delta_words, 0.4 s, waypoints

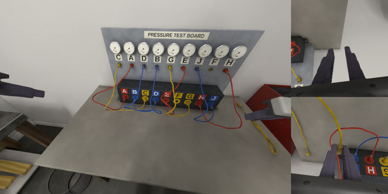R 440 330 242, 9 88 47, -98 1 18, 14. L -394 222 263, -4 77 64, -100 0 -7, 26. Base. Head -4 42. Camera 486, 0 67 74, 100 0 0

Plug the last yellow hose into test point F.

R left 159 up 41 near 9 tipnear 9 ccw 2 tipleft 2 close 14 L right 0 E500500
